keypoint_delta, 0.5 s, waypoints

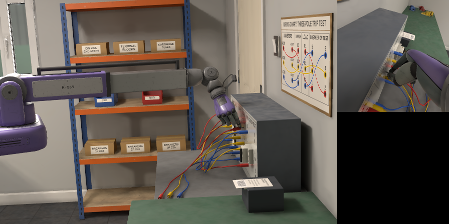R 258 391 1773, 45 88 16, 0 17 -98, 0, tips 17 43 121, 17 54 121, 6 34 81, -8 31 74, -18 31 66. Base. Camera 1391, -1 18 98, 100 5 0

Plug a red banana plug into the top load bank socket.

R501503501499499510499503489t498486501i497515502m500502506r500501504l500502503
